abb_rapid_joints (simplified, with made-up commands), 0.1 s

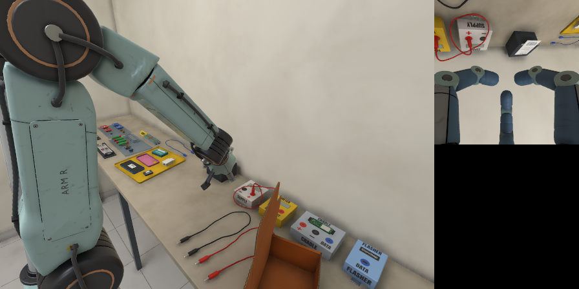R joints 1 -7 135 86 27 -152, 429 106 237, 58 44 -68, 4 82 57, 25, tips 0 -21 132, 18 10 133, -18 10 133. Torso joints 243. Base. Camera -20 -350 629, 61 67 -43, 74 -67 1
MoveAbsJ [0.9,-6.7,135.0,85.6,27.0,-152.1], v10, fine, tool0;
g_MoveTo 24.9;
Set_thumb [0.0,-20.5,132.3];
Set_index [17.7,10.0,132.8];
Set_middle [-17.9,10.1,132.5];
Set_torso [242.7];
Set_base [0.0,0.0,0.0];

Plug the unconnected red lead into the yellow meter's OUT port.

MoveAbsJ [0.8,-6.7,135.0,85.6,26.9,-152.1], v150, fine, tool0;
g_MoveTo 24.8;
Set_index [17.5,9.8,132.7];
Set_middle [-17.4,9.8,132.4];
Set_base [2.5,-21.4,0.0];
